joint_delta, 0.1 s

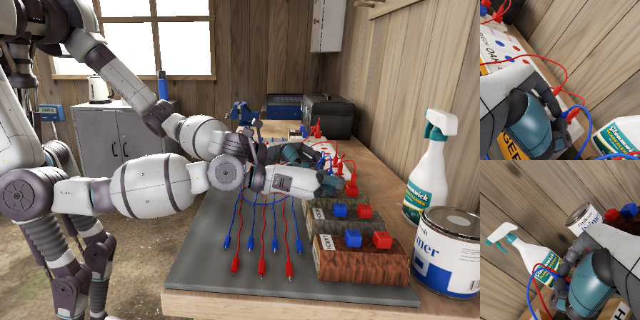R joints 30 15 -11 79 -3 -21 104, 902 -234 107, 77 60 -21, 61 -79 1, 0, tips 27 46 134, 28 71 136, 9 56 78. L joints 49 2 -54 65 -37 -58 156, 903 -109 84, 83 -45 -33, -48 -88 0, 0, tips 29 -46 134, 27 -71 136, 9 -57 78. Torso joints 568. Base. Camera 741 -882 377, -9 94 -33, 100 9 0

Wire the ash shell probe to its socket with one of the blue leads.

R504500500498501499499500t501522486i504479486m500500501 L502498500495498502502500t499477485i505522484m500500500 T497
